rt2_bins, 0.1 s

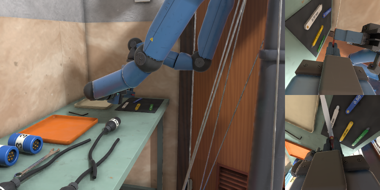R 496 -138 82, 7 22 -97, -72 -66 -21, 13. L 468 -106 77, -35 -90 -24, -8 -22 97, 4. Base. Camera -20 928 357, 37 -90 -24, -92 -38 -1

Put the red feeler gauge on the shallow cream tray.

0 128 128 128 128 128 128 255 128 128 128 128 128 128 190 128 128 128
